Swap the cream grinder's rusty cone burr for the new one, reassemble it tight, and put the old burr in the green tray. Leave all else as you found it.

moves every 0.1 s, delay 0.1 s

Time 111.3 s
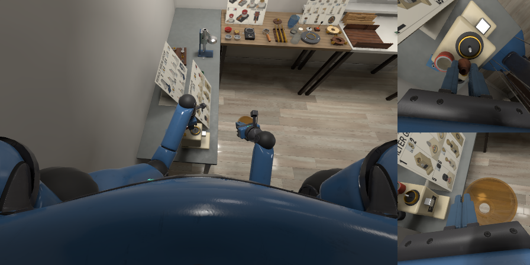C566 R550674338481571568596500526004e548650221 L483692343500600500542500409023e454649269

L473507498500492500500
L470509498500490500500
L469510498500489501500
L468511497500489501500
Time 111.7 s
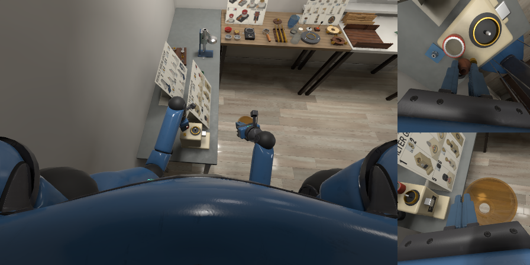C566 R550674338481571568596500526004e548650221 L472695342501600500553500415023e450650267

L470512498500490500500
L472512498500490500500
L475512498500491501500
L478512498500492501500
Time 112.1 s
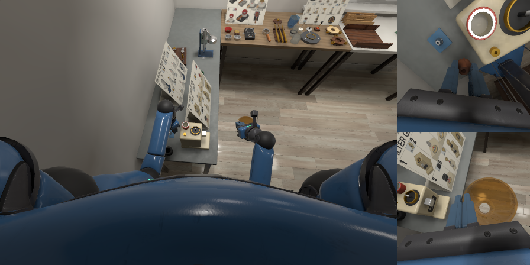C566 R550674338481571568596500526004e548650221 L459700341500600500566500425023e447651263

L481513499500492500500
L483513499500493500500
L485513499501494500500
L487512498501495500500
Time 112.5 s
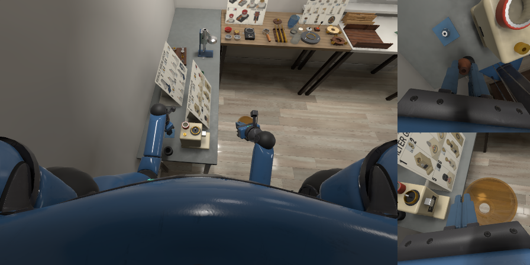C566 R550674338481571568596500526004e548650221 L449707341500600500575500434023e445651261

L488512499500495500500
L489512499500495501500
L490512499500496501500
L491513499500496500500
